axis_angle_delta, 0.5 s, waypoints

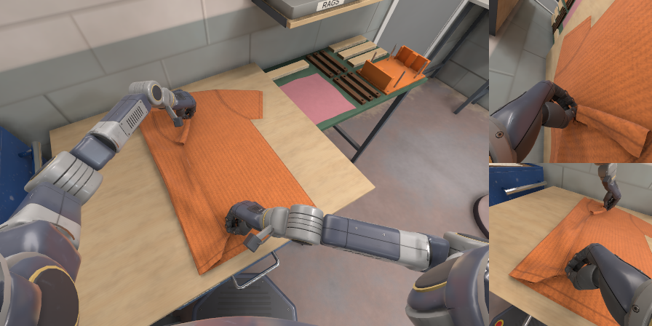R 276 31 157, -24 36 -90, 83 55 0, 0, tips 15 52 119, 20 58 125, 4 56 125, -12 53 121, -28 54 109. L 709 221 157, 22 21 -95, -69 72 0, 0, tips 18 -47 121, 23 -58 126, 4 -54 124, -13 -51 122, -28 -53 110. Base. Head 0 57. Camera 104 0 774, 54 0 -84, 0 -100 0

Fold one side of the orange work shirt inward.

right position: 0.1 -0.3 0.1; rotation: 0.94 0.35 -0.03 0.3; gripper: 2.1; thumb: 0.0 -2.4 0.5; index: 0.0 0.7 0.0; middle: 0.0 0.9 0.1; ring: 0.0 1.3 0.0; little: 0.0 1.3 0.0
left position: 0.5 -1.0 0.1; rotation: 0.14 -0.99 -0.01 0.7; gripper: 2.5; thumb: -0.3 2.1 0.4; index: -0.1 -0.8 -0.1; middle: 0.0 -1.2 0.1; ring: 0.0 -1.6 0.0; little: 0.0 -1.6 0.0
base: 0.1 0.0 0.0
head: 0.0 -0.1
